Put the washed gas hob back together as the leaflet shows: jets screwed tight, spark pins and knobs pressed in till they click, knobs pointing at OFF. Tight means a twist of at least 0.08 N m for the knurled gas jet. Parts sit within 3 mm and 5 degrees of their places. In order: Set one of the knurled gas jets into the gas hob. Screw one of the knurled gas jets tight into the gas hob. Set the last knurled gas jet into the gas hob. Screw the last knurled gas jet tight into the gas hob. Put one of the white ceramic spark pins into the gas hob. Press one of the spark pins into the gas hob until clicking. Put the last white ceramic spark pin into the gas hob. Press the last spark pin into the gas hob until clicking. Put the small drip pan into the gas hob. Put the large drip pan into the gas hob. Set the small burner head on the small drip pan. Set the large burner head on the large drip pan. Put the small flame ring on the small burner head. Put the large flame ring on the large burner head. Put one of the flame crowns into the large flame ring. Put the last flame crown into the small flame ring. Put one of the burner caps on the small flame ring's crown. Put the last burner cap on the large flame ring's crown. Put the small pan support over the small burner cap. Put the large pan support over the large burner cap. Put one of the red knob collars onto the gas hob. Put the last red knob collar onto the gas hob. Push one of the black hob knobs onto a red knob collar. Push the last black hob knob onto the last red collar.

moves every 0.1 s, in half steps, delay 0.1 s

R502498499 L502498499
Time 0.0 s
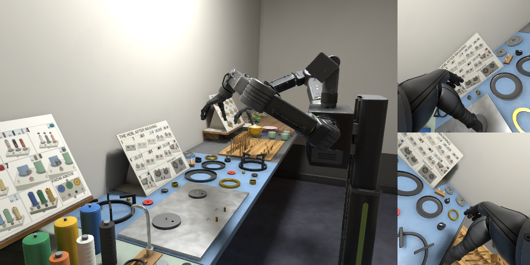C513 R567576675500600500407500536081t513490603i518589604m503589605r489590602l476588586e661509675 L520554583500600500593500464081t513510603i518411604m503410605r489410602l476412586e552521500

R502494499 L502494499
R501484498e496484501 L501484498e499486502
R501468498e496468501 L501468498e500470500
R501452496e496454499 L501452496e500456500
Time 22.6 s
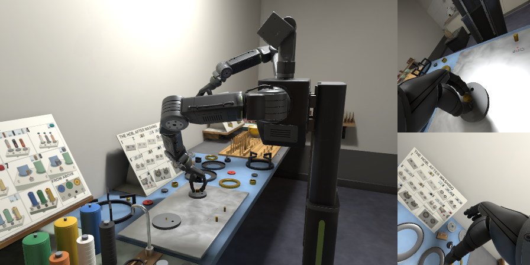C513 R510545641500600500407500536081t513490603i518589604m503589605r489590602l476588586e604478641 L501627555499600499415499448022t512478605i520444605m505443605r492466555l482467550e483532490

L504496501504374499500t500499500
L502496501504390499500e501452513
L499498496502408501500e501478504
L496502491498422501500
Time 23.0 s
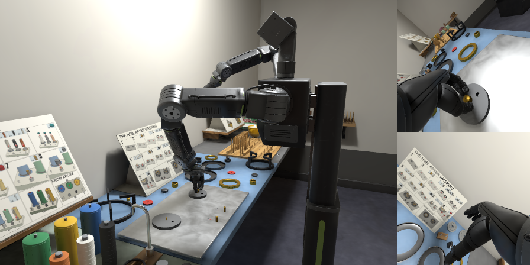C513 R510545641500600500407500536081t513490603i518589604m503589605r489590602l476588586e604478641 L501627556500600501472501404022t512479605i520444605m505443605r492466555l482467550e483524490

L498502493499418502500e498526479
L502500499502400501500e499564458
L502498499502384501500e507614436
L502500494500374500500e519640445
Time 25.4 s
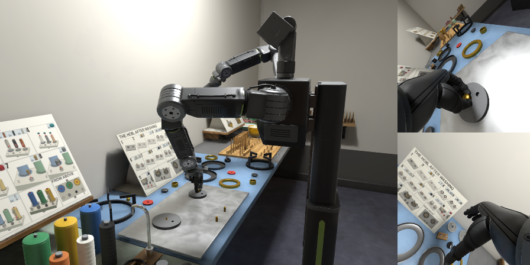C513 R510545641500600500407500536081t513490603i518589604m503589605r489590602l476588586e604478641 L501627555500600502462501408007t513472605i520453605m505453605r492466551l483467546e483524490

L502498499498578501500e506504541
L504498501499598502500t500479492i498508497m500508496r500499498l500499499e504526538
Re494500500 L502498501500618500500e507550535
L502498499498628501500e509572536
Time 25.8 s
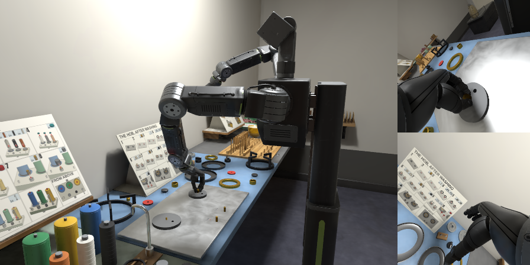C513 R510545641500600500407500536081t513490603i518589604m503589605r489590602l476588586e604478641 L501627555500600501417500445007t513472605i520453605m505453605r492466549l482466544e484527498

L501498498498610501500e511564534
L501498498498568501500r500499499l500499499
hold
hold
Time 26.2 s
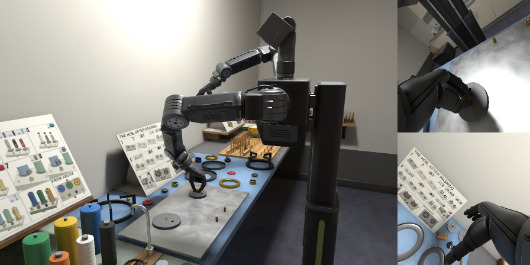C513 R510545641500600500407500536081t513490603i518589604m503589605r489590602l476588586e604478641 L501627555500600500400500500007t513471605i520452605m505452605r492465548l482465543e485535503

hold
hold
hold
L502498499
hold
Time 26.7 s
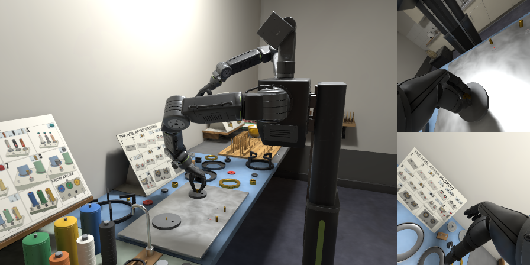C513 R510545641500600500407500536081t513490603i518589604m503589605r489590602l476588586e604478641 L501627555500600500400500501007t513471605i520452605m505452605r492464548l482465543e485535503

L504498499
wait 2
Lt500488496i499505498m500505498e500510494
L502498499499498502500t500499500i500501500m500501500
L502498499499494502500t500501500i500499500m500499500e498516483
L502498499500486500500t500501500i500498500m500498500
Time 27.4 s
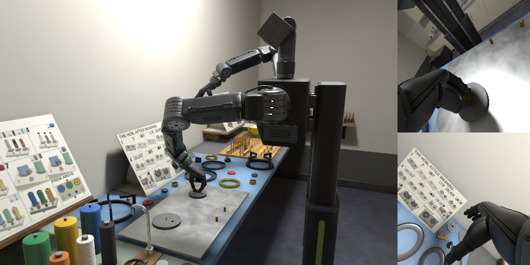C513 R510545641500600500407500536081t513490603i518589604m503589605r489590602l476588586e604478641 L501627555500600500400500500009t513473605i521452605m505451605r492464548l482465543e485536502

L502500499502450501500t500501500i500498500m500497500
L501500498502410501500t500501499i500497500m500497500
L501498496502382501500t500505499i500494500m500494500r500501502l500501502
L501498496502372499500r500501504l500501503
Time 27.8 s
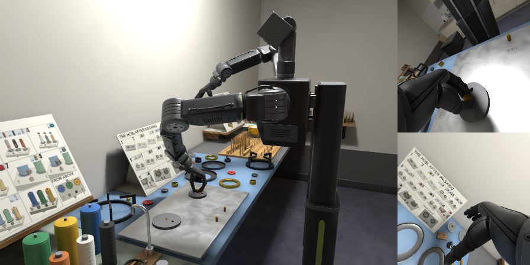C513 R510545641500600500407500536081t513490603i518589604m503589605r489590602l476588586e604478641 L501627555499600500406499466014t513475605i521449605m505448605r492464548l482465543e484537495

L503496497502370499500t500503500r500501503l501502503
L504496501503374497500t499500500r500502503l500501504
L502496501504396499500t500499500i499499500r500502503e501442521
L499498498502422501500t500499500l500500503
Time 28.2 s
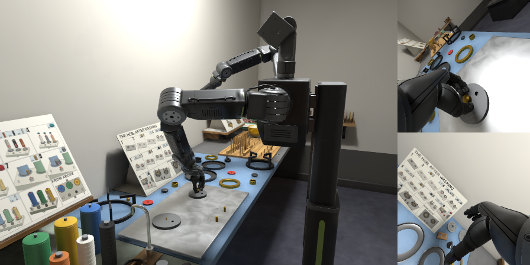C513 R510545641500600500407500536081t513490603i518589604m503589605r489590602l476588586e604478641 L502627556501600501464501407022t512479604i520444605m505444605r492467552l482467548e483525489

L496502493497440503500e500494500
L498500493498446501500t500499500r500499502
L502500494500442500500r500499501l500500501
L502500499502418501500m501500500e498548468
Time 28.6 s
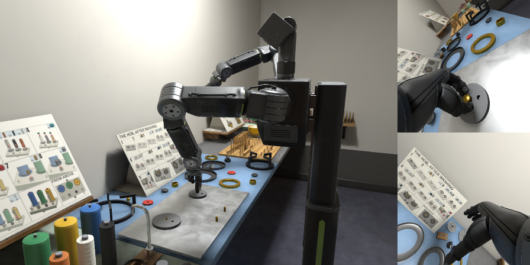C513 R510545641500600500407500536081t513490603i518589604m503589605r489590602l476588586e604478641 L501627555500600500496500400022t513478604i520444605m505444605r492467554l482467549e483524489

L502498501502394501500r500499501e504596441
L501500496500378500500e515634438
L500500492500382500500
L500500492500420500500
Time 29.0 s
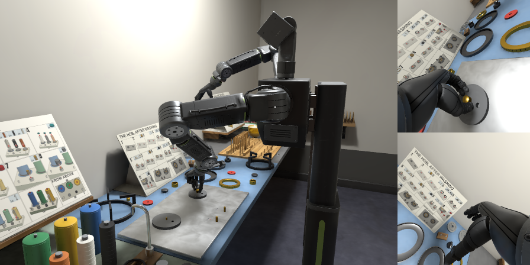C513 R510545641500600500407500536081t513490603i518589604m503589605r489590602l476588586e604478641 L501627555500600500563500423021t513478604i520444605m506444605r492466556l482467550e484544480

L501500496501460502500
hold
Lt500497500i500503500m500503500
Lt500495500i500505500m500505500
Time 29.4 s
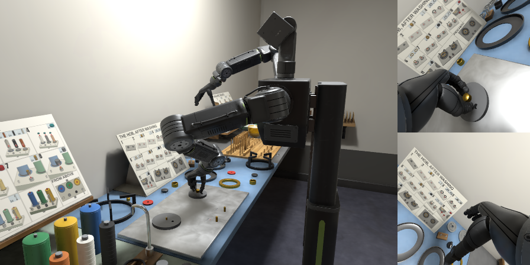C513 R510545641500600500407500536081t513490603i518589604m503589605r489590602l476588586e604478641 L501627555499600500576501435020t513477604i520444605m506444605r492466556l482467550e485548481

hold
L502498499t500495500i500505500m500505500
Lt500496500i500505500m500505500
Lt500499500i500505500m500501500
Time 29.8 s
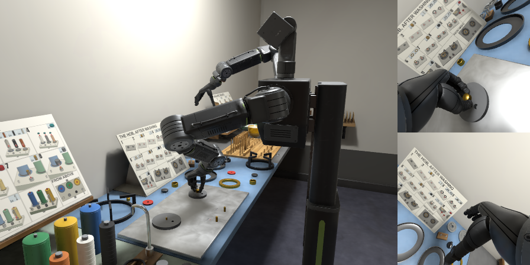C513 R510545641500600500407500536081t513490603i518589604m503589605r489590602l476588586e604478641 L501627555499600500576501435011t513473605i520449606m506449606r492466556l482467550e485548481

L501498498500510500500t500496499i500502499m499503499
L502500499498550499500t501488496i499504498m499506497r500500498l500500498
L502500499498592499500t502481493i499507497m499509496l501500498e491454464
L501498498500622500500t501486495i499505498m500507497r500500497e486424482
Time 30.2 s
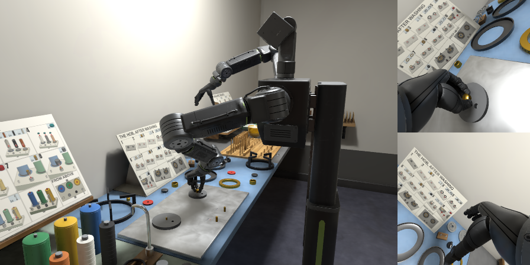C513 R510545641500600500407500536081t513490603i518589604m503589605r489590602l476588586e604478641 L501627555499600499557500418008t513471604i520452605m505451605r492466554l482467549e484544478

L501498498502630499500t501485495i499506498m500507497l501500498
L500498500501632498500t502483494m500508496r499500498
L501496502500628500500t502481493i498507498m500509496r499500498l500500498
L502496501500616500500r500500498l500500498e502430592
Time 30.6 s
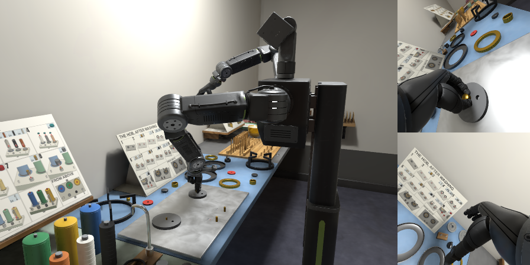C513 R510545640500600500407500536081t513490603i518589604m503589605r489590602l476588586e604478640 L501628555499600501481500402007t513472604i520453605m505451605r492466552l483467547e482528485

L501496498498602499500r500500498
L501498496496596501500t500480492m499505497r500500498l500500498
L502498499498606501500t499479492r500500498e506518547
Re496502501 L504498501500618500500e507546537
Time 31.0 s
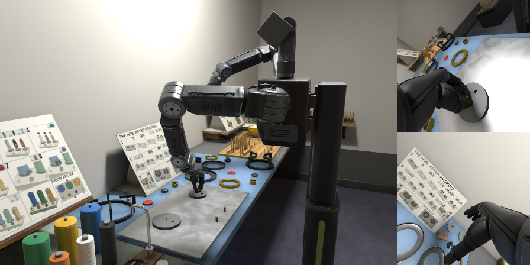C513 R510545641500600500407500536081t513490603i518589604m503589605r489590602l476588586e604478640 L501627555500600501426500433007t515472605i519452605m504452604r492466549l482467544e483524497

L502498499498628501500e508570533
L502498501498620501500t498480492r500499499l500499499e511572534
L500498500497582503500
L502498501
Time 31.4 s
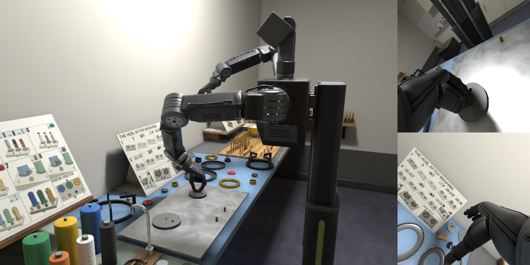C513 R510545641500600500407500536081t513490603i518589604m503589605r489590602l476588586e604478640 L501627555500600501400500496007t514472604i519452605m504452604r492465548l482466543e485535502

hold
L502498501500502500500i499507496m501507497r500499499l500499499
hold
hold
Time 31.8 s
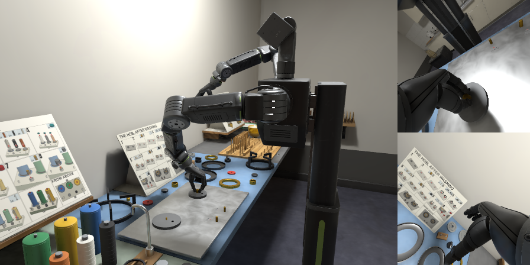C513 R510545641500600500407500536081t513490603i518589604m503589605r489590602l476588586e604478640 L501627555500600500400500501007t513471604i519452605m505451605r492465547l482465543e485536503

L504498499t498489496i500504499m500505498e500506492
L504498499500496500500t500497499i500501500m499502499e499512487
L504498499500494500500t500501500i499500500m499500500e499514489
L502498499500486500500t500501500i499499500m500498500e498510485
